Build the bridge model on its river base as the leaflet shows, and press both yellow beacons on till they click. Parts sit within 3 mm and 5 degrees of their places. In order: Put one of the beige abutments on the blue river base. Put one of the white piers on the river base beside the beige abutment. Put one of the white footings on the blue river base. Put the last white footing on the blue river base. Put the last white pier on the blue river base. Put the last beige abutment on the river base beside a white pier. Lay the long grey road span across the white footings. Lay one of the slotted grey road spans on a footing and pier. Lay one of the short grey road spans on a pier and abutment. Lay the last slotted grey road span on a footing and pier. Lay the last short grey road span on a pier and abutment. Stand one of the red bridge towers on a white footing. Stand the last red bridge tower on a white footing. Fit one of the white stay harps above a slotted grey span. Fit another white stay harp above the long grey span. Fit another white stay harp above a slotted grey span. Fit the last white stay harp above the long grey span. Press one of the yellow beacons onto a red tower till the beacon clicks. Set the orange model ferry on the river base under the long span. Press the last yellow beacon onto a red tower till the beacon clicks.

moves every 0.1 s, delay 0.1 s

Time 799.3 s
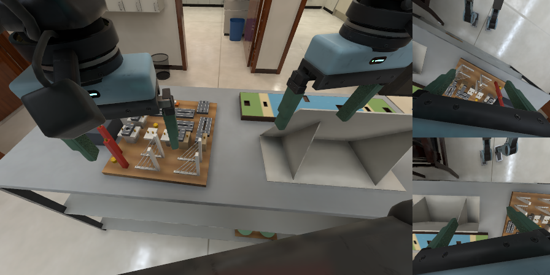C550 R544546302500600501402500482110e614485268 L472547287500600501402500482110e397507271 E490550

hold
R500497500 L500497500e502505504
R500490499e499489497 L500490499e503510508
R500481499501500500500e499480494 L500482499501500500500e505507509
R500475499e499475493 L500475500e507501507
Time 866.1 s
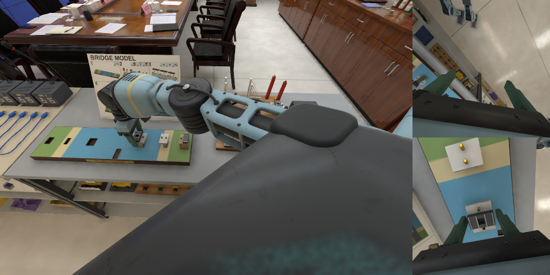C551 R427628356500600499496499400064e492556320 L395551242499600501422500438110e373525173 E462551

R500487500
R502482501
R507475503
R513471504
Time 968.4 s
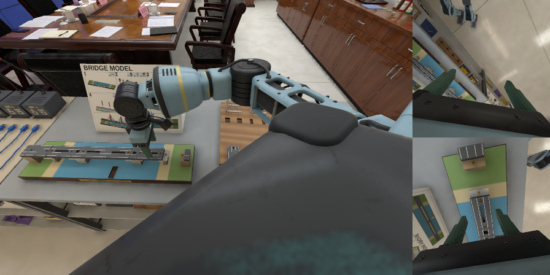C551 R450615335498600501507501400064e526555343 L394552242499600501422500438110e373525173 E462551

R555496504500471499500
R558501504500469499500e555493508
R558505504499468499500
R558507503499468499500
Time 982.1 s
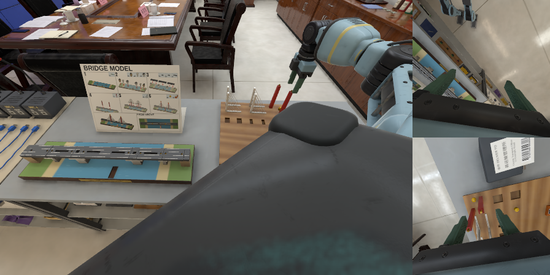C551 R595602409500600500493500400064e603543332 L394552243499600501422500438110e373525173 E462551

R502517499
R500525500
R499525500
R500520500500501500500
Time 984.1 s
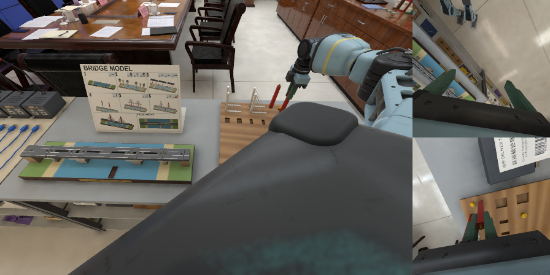C551 R596614409500600501492501400013e602546333 L394552243499600501422500438110e373525173 E462551

R497481499
R491476497
R483473493
R467477486
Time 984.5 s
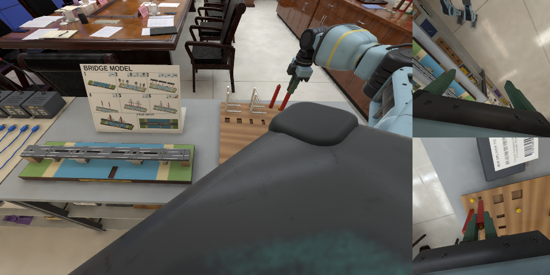C551 R593604408500600501492501400013e604544331 L394552243499600501422500438110e373525173 E462551

R453483479500499500500
R446488476
R444491475
R443493476
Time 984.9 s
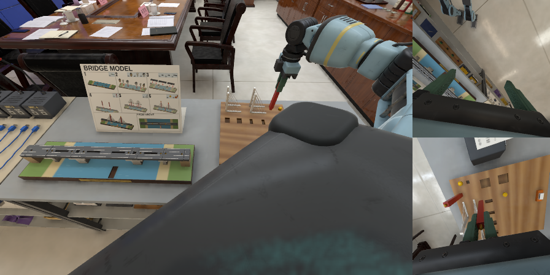C551 R572597399501600502493502400013e607542329 L394552243499600501422500438110e373525173 E462551

R443494475e489497510
R442494475499499501500
R442493476
R443494476
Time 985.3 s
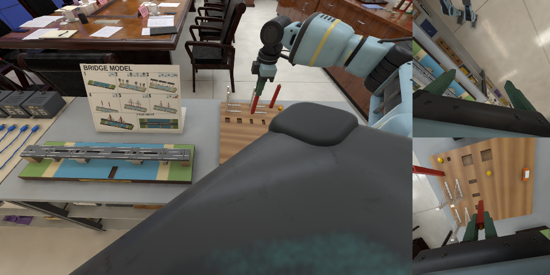C551 R547594387500600501494501400013e603541332 L394552242499600501422500438110e373525173 E462551

R443494476
R443495475499499500500
R443495475
R443495476e463498517
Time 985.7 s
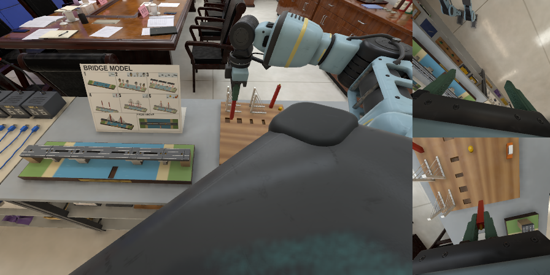C551 R522592376500600500494500400013e592542339 L394552242499600501422500438110e373525173 E462551

R444496476e459497516
R443496476500499500500e457498514
R443497476e453499512
R443497476e451499509
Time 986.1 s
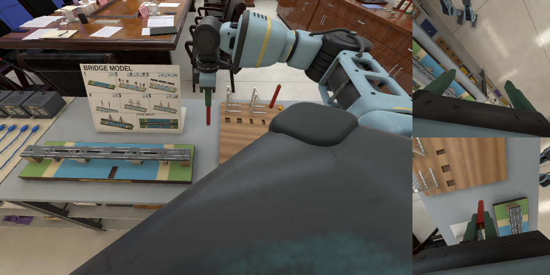C551 R497590365500600500495500400013e573541346 L394552242499600501422500438110e373525173 E462551

R444498475e451499505
R444498475e448499502
R443499476e446499499
R443500476501499500500e445499495
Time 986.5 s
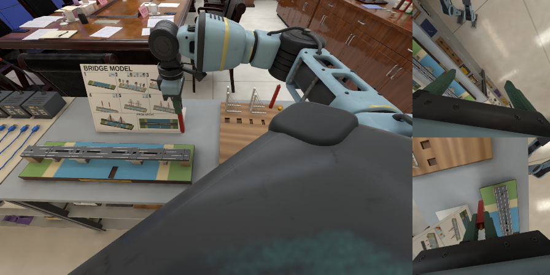C551 R471589355500600500495500400013e551541349 L394552243499600501422500438110e373525173 E462551

R443498476e445498490
R443498476500499501500e445498485
R444501476e446499481
R452504480
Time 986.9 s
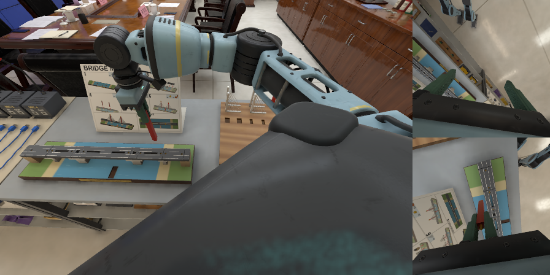C551 R446589344500600500497500400013e526540344 L394552243499600501422500438110e373525173 E462551

R463506484
R476508490
R485509494
R491508497
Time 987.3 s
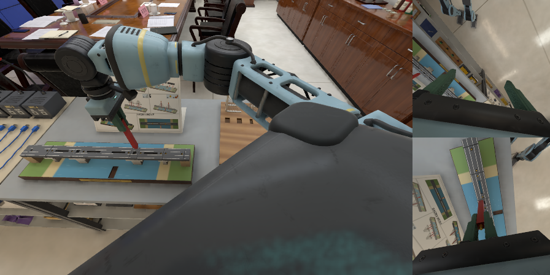C551 R432592337500600500497500400013e509541337 L394552243499600501422500438110e373525173 E462551

R494505498
R497503499
hold
hold
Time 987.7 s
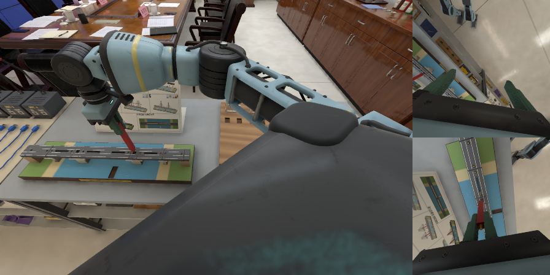C551 R429594336500600500497500400013e506542335 L394552243499600501422500438110e373525173 E462551

hold
R500500499
R500501498
R500503498501499500500
R500503498
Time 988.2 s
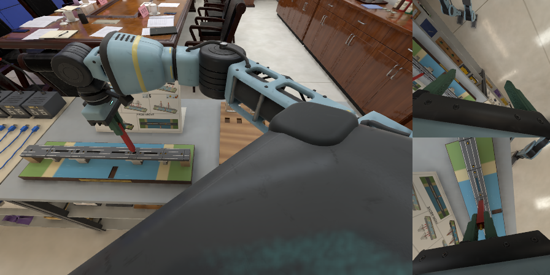C551 R429594336500600500497500400013e506543335 L394552243499600501422500438110e373525173 E462551

R500503498
R500504499
R500505499
R500505500
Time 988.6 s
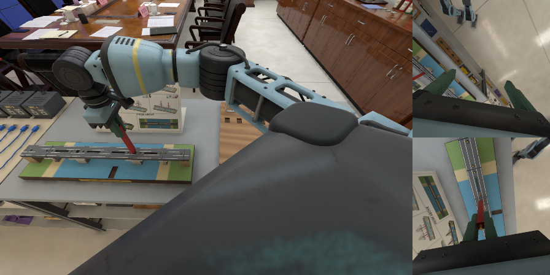C551 R429596335500600501498501400013e506543335 L394552243499600501422500438110e373525173 E462551

R500505500
R500505500
R500504500
R500504500
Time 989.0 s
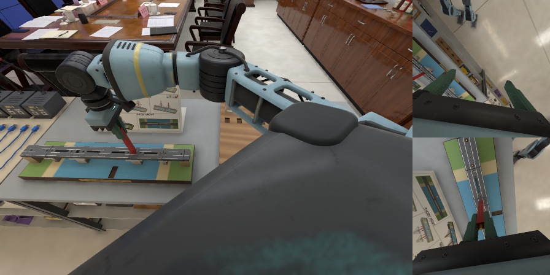C551 R429598335500600501498501400013e506545335 L394552243499600501422500438110e373525173 E462551

R500504500
hold
hold
R500501500500500500519
hold
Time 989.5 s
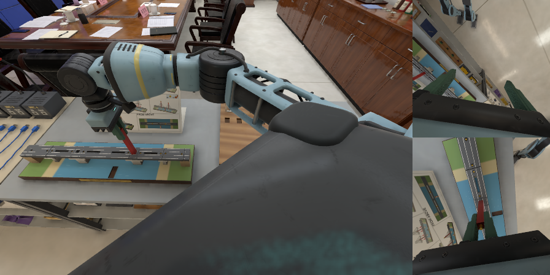C551 R429599335500600501498501400013e506545335 L394552243499600501422500438110e373525173 E462551

hold
hold
R500497500
R500493501
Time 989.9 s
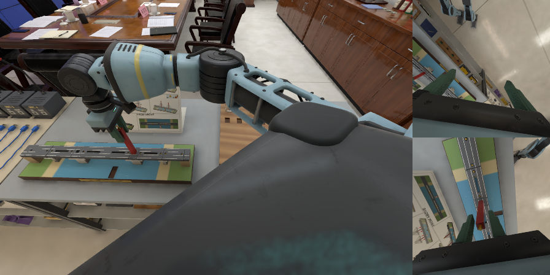C551 R429599335500600501498501400032e506545335 L394552243499600501422500438110e373525173 E462551

R500487501
R500482500
R502474501e501484501
R504467502e503479502
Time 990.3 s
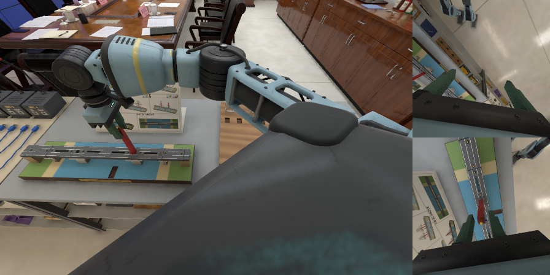C551 R429594335500600501498501400032e506543335 L394552243499600501422500438110e373525173 E462551

R515466508
R532474517500501499500
R546484525
R553495529
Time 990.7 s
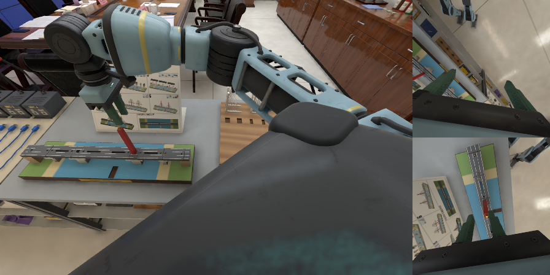C551 R437580339500600501497501400032e513535339 L394552243499600501422500438110e373525173 E462551

R555501530e554502519
R555503529e554502514
R555503529499501500500e553503510
R554503530e552503506
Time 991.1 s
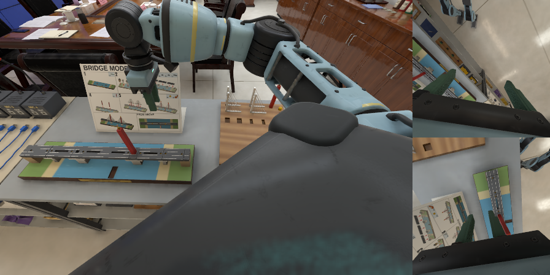C551 R461579352500600501497501400032e536536347 L394552243499600501422500438110e373525173 E462551

R555505530
R555504530
R555504530
R555505529
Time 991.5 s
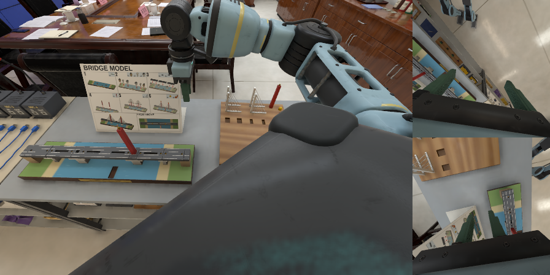C551 R485581366499600501496501400032e559538349 L394552242499600501422500438110e373525173 E462551

R554506529500501500500e541500491
R554506530
R554506530
R554508529500501499500
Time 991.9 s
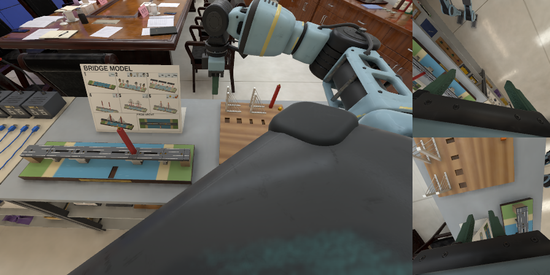C551 R509584379499600501495501400032e578539345 L394552243499600501422500438110e373525173 E462551

R554507529
R554507530
R555508530
R555509530
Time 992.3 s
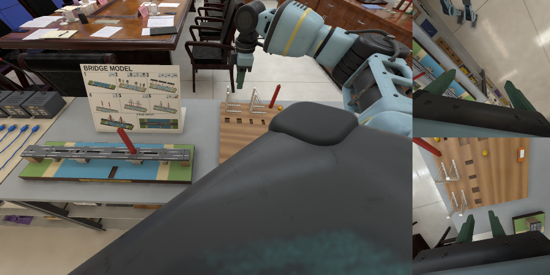C551 R533587392500600501494501400032e589541341 L394552243499600501422500438110e373525173 E462551

R554509530501501500500e512498493
R554510529
R554509529
R553510530
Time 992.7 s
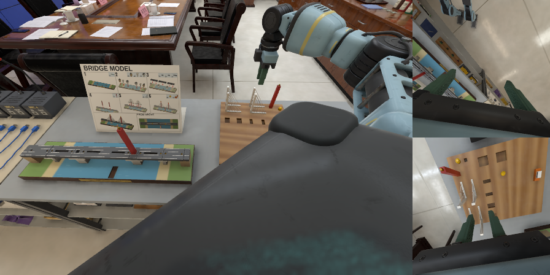C551 R558591406500600501493501400032e595541338 L394552243499600501422500438110e373525173 E462551

R548511528
R541512524500501500500
R530513517
R518512511
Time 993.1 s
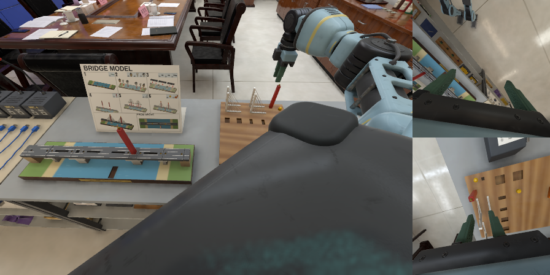C551 R579596417499600500493500400032e589543341 L394552243499600501422500438110e373525173 E462551

R510510507501500499500
R506508505
R504505503
hold
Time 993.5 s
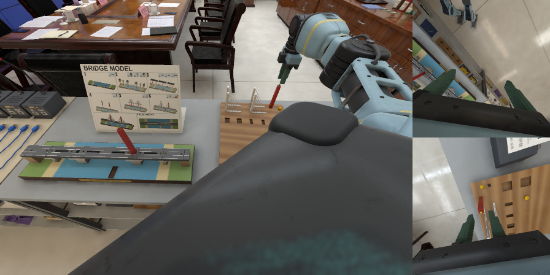C551 R586601421500600501493501400032e583544343 L394552243499600501422500438110e373525173 E462551

hold
hold
hold
R499504499
R498509499500500501500
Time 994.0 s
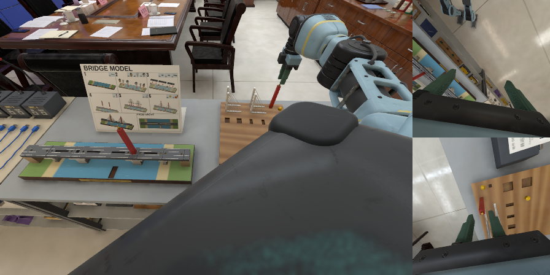C551 R586601421500600501493501400032e582544344 L394552243499600501422500438110e373525173 E462551

R499518499
R499526500
R500527500
R500522500
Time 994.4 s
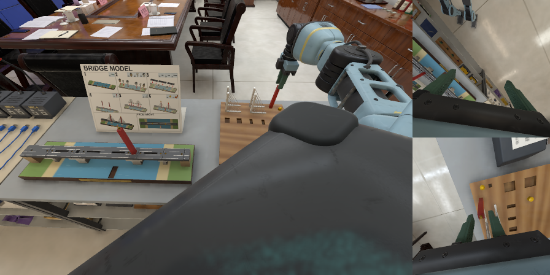C551 R585609421499600501493501400032e582548344 L394552243499600501422500438110e373525173 E462551

R500514500
R499507500
hold
hold
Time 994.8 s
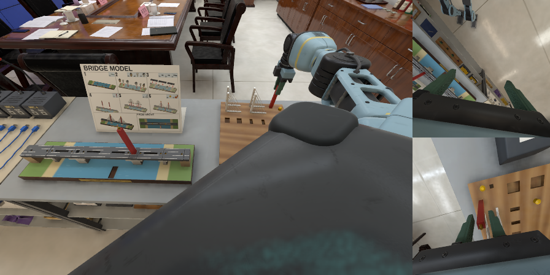C551 R585615421499600501492501400032e579551344 L394552243499600501422500438110e373525173 E462551

hold
R501500500500500500468
hold
hold
hold
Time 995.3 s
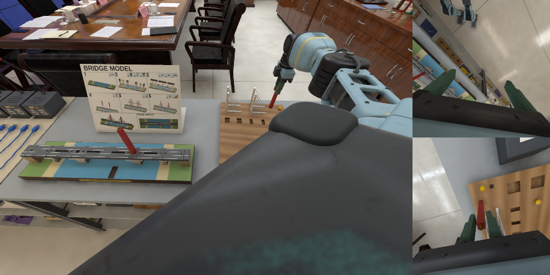C551 R585615421499600501492501400017e579551344 L394552243499600501422500438110e373525173 E462551

hold
hold
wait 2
R500495500
R500490500
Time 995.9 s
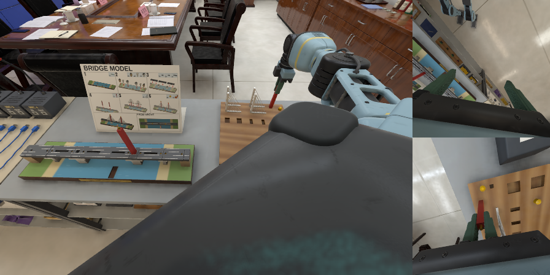C551 R585615421499600501493501400013e579551344 L394552243499600501422500438110e373525173 E462551

R500483500
R499477500
R498466499
R496456498e510478499
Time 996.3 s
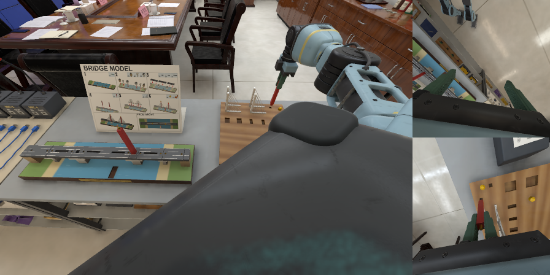C551 R585607421499600501493501400013e582548343 L394552243499600501422500438110e373525173 E462551

R491447496500501500500
R483445493
R469456488499501500500
R456472483499502500500
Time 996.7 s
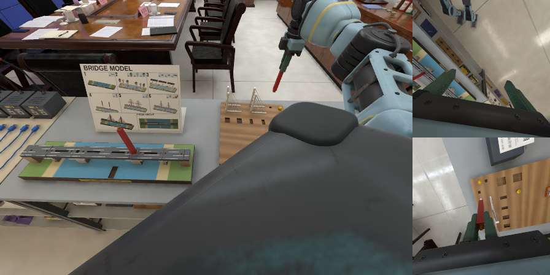C551 R579584418499600501492501400013e587538342 L394552243499600501422500438110e373525173 E462551

R447485480500502500500
R442494478500502500500
R440500477499502500500e494499503
R440504477499503501500e490498505
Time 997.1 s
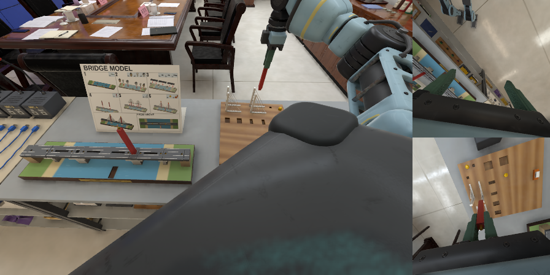C551 R556578409500600502488502401013e589537340 L394552243499600501422500438110e373525173 E462551

R440505477499503501500
R440507477499502501500
R440507477500502501500
R441507477500502500500
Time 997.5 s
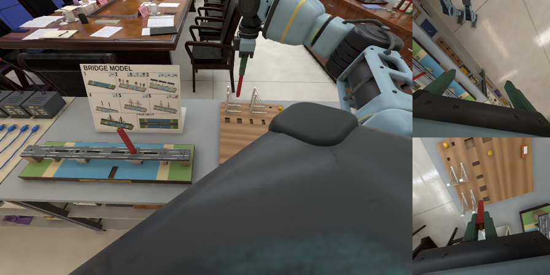C551 R530580399499600501484501401013e583537343 L394552242499600501422500438110e373525173 E462551

R441506477500502500500e470500509
R441506477500502500500e466499509
R442506478500502500500e463500508
R442507478500502501500e460502507
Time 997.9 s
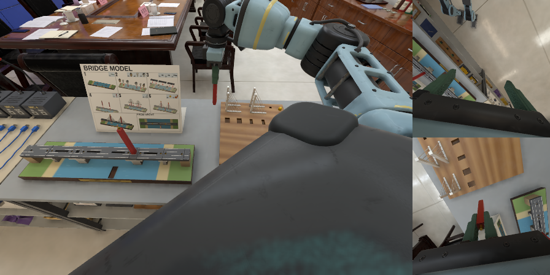C551 R504582389500600501481501402013e570538347 L394552243499600501422500438110e373525173 E462551

R441505478500503501500e458501504
R442506477e454501502
R442506477500502500500e452502499
R442506478500503500500e451502495
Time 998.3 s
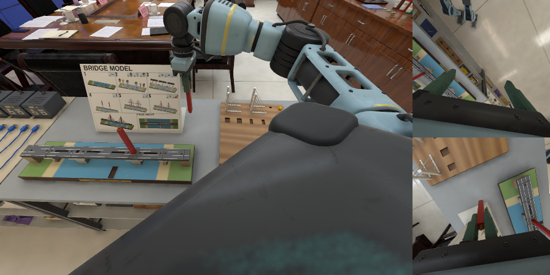C551 R478585379499600501478501402013e551538349 L394552243499600501422500438110e373525173 E462551

R447506480e453501493
R454504482501501501500
R465503486501502501500
R475501491
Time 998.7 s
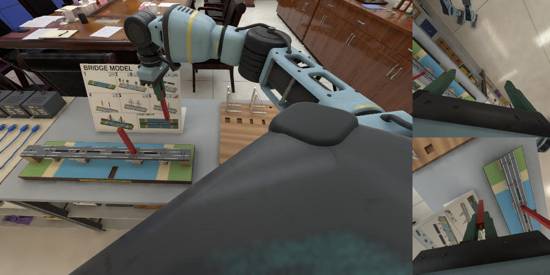C551 R456587370499600501475501403013e531539346 L394552242499600501422500438110e373525173 E462551

R483502494
R488502495
R493501497
hold
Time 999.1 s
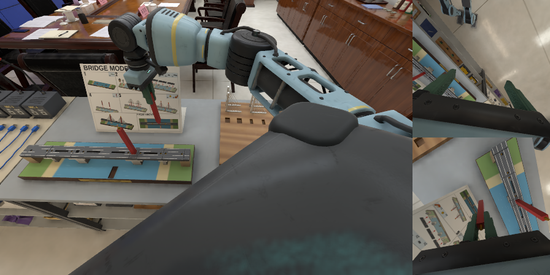C551 R449588367499600501474501403013e522540343 L394552242499600501422500438110e373525173 E462551

hold
hold
B502502504
B508507516
B516516534
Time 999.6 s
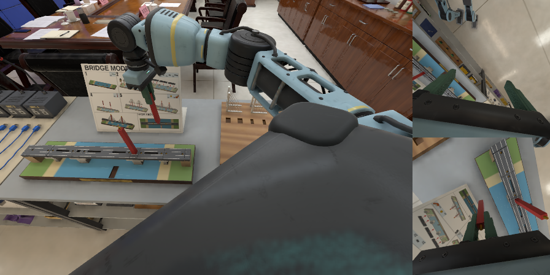C551 R448588367499600501474501403013e522540343 L394552242499600501422500438110e373525174 E462551

B522523549
B526528557
B527528559
B524525553
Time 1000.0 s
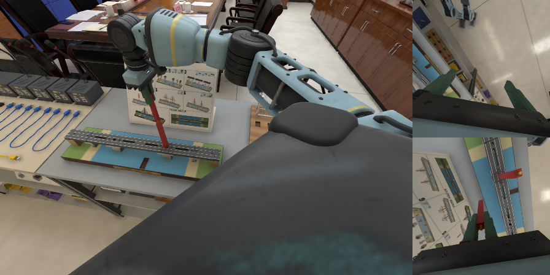C551 R448588367499600501474501403013e527540342 L394552242499600501422500438110e375525176 E462551

B518519540
B509510521
hold
hold
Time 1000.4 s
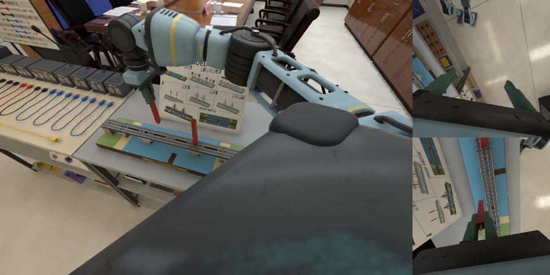C551 R449588367500600501474501404013e523540343 L394553243500600501422500438110e375525173 E462551

hold
hold
hold
hold
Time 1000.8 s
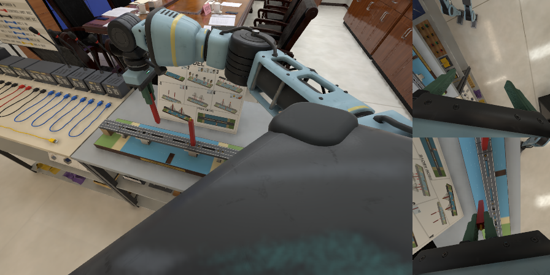C551 R448588367499600501474501403013e522540343 L394552242499600501422500438110e373525173 E462551

hold
hold
hold
hold
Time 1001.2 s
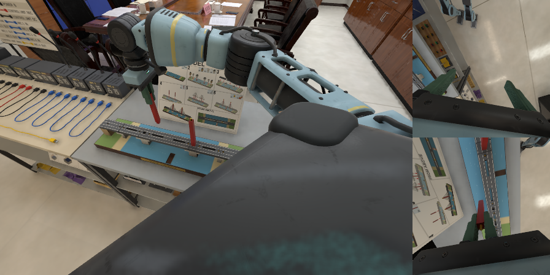C551 R448588367499600501474501403013e522540343 L394552242499600501422500438110e373525173 E462551

R499497500
R498493499
R494492497
R488496495
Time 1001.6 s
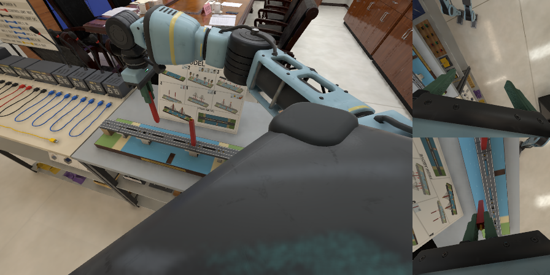C551 R448586367499600501474501403013e521539343 L394552242499600501422500438110e373525173 E462551

R479504492500501500500
R471511488500502500500
R474514489
R481512492501501500500
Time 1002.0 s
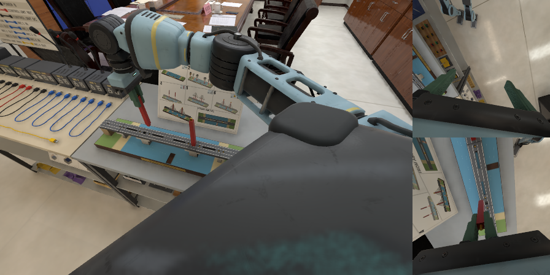C551 R438589362499600501472500404013e512540338 L394552242499600501422500438110e373525173 E462551

R489510496
R494508498
R497505499
hold
